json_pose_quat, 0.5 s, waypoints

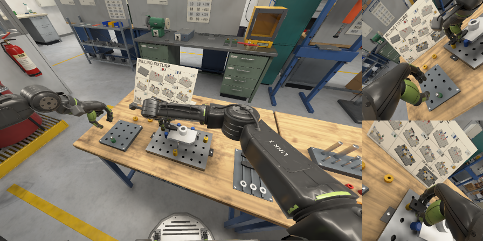R 550 75 78, -1 -3 -100, 94 -35 0, 20, tips 15 26 124, 24 61 126, 6 62 125, -10 42 56, -22 42 51. L 490 335 160, -1 0 -100, -91 42 1, 29, tips 15 -25 124, 23 -69 125, 6 -69 126, -10 -40 66, -21 -39 60. Base. Head -1 46. Camera 105 2 570, 69 -1 -72, -2 -100 0
{"right": {"position": [0.550, 0.075, 0.078], "rotation": [0.009, 0.820, 0.572, -0.010], "gripper": 0.020, "thumb": [0.015, 0.026, 0.124], "index": [0.024, 0.061, 0.126], "middle": [0.006, 0.062, 0.125], "ring": [-0.010, 0.042, 0.056], "little": [-0.022, 0.042, 0.051]}, "left": {"position": [0.490, 0.335, 0.160], "rotation": [0.004, 0.540, -0.842, -0.001], "gripper": 0.029, "thumb": [0.015, -0.025, 0.124], "index": [0.023, -0.069, 0.125], "middle": [0.006, -0.069, 0.126], "ring": [-0.010, -0.040, 0.066], "little": [-0.021, -0.039, 0.060]}, "base": [0.000, 0.000, 0.000], "head": [-0.018, 0.804]}

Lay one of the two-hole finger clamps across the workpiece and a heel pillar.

{"right": {"position": [0.550, 0.075, 0.070], "rotation": [0.010, 0.820, 0.572, -0.009], "gripper": 0.005, "thumb": [0.017, 0.048, 0.118], "index": [0.022, 0.049, 0.122], "middle": [0.006, 0.051, 0.120], "ring": [-0.010, 0.043, 0.055]}, "left": {"position": [0.490, 0.335, 0.161], "rotation": [0.004, 0.540, -0.841, -0.001], "middle": [0.006, -0.069, 0.125]}}
